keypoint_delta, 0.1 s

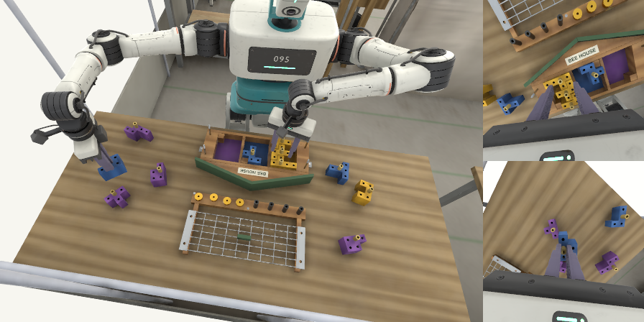R -383 709 390, -1 100 -1, -36 1 93, 13. L 165 735 471, -1 100 0, -92 -1 39, 50. Base. Camera 878, 3 87 50, 100 -4 0

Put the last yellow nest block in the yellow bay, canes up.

R562479513500500514505500489 L558501480501500495504499503 B500500500
